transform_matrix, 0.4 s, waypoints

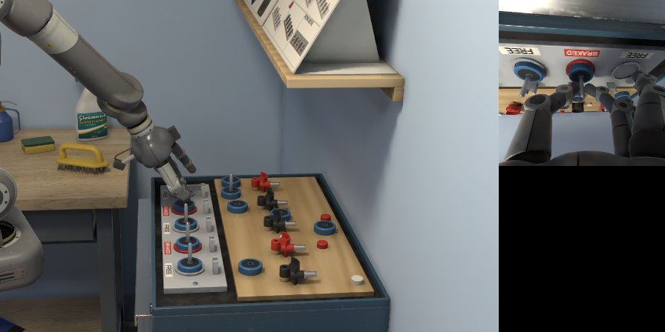R 528 61 67, 49 -10 -86, 32 94 8, 7, tips 0 -16 175, 30 96 176, 0 14 177, -30 95 176. Base. Camera -168 -1582 799, 44 83 -35, 89 -46 2
matrix: -0.809 0.320 0.493 0.528 0.315 0.944 -0.097 0.061 -0.496 0.077 -0.865 0.067; gripper: 0.007; thumb: 0.000 -0.016 0.175; index: 0.030 0.096 0.176; middle: 0.000 0.014 0.177; ring: -0.030 0.095 0.176
base: 0.000 0.000 0.000

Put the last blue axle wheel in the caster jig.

matrix: -0.812 0.326 0.484 0.554 0.317 0.943 -0.103 0.067 -0.490 0.070 -0.869 0.099; gripper: 0.023; thumb: 0.000 -0.024 0.175; index: 0.030 0.114 0.166; middle: 0.000 0.021 0.177; ring: -0.030 0.116 0.164
